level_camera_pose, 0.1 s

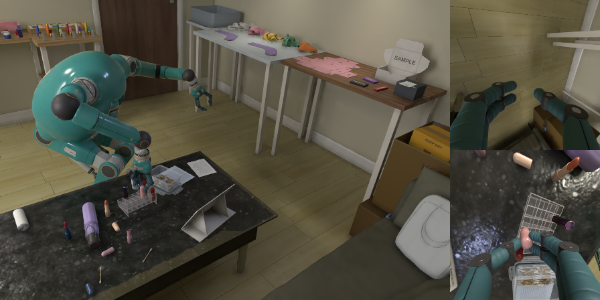R -298 908 1172, -5 100 1, -87 -5 49, 10, tips 0 -14 145, 12 14 147, -12 13 147. L -57 863 1964, 49 86 12, 74 -48 46, 27, tips 0 23 145, 12 -21 146, -12 -21 146. Base. Camera 1438, 3 51 86, 100 -6 0
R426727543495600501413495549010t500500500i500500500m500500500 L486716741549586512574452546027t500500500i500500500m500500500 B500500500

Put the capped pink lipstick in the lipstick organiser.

R426730543495600502414495550000t500511496i500490496m500491497 L486716741549586512574452546028t500501499
